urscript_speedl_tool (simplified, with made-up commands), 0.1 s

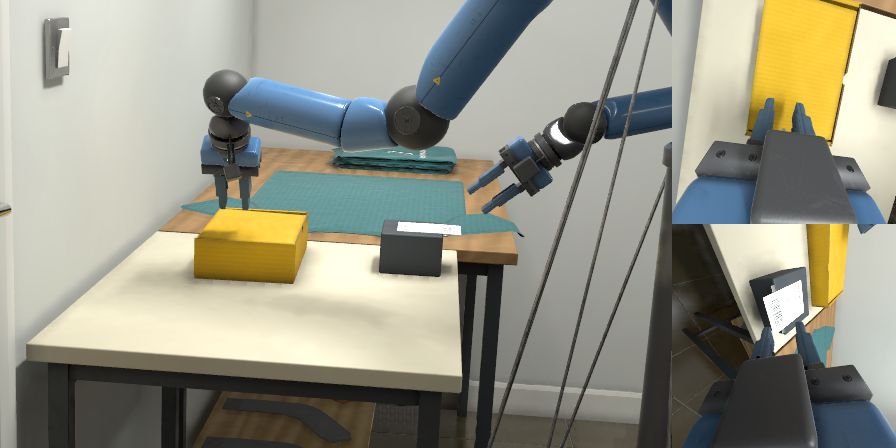R 277 373 1974, -76 64 7, -64 -77 6, 33. L -158 380 1895, 3 87 49, 100 -1 -6, 28. Base. Camera 510, 1 21 98, 100 -4 0

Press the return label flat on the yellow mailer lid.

right: speedl(in_tool([0.002, -0.096, 0.086, 0.00, 0.00, 0.00]), a=5)
right: rq_move(165)
left: speedl(in_tool([0.000, 0.000, 0.000, 0.00, 0.00, 0.00]), a=5)
left: rq_move(178)
set_base([-0.004, 0.001, 0.00])
